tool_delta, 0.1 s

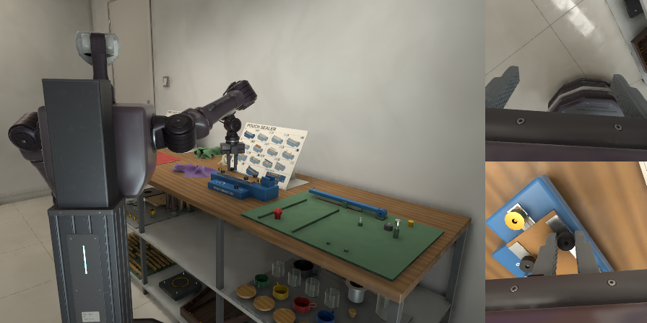R -43 393 1500, 0 100 0, 96 0 26, 20. L -639 588 1470, 0 100 0, 100 0 7, 110. Base. Camera 1237, 0 23 97, 100 -2 0

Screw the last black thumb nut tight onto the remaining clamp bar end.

R500500500501500552480 L500500500500500500500 B500500500
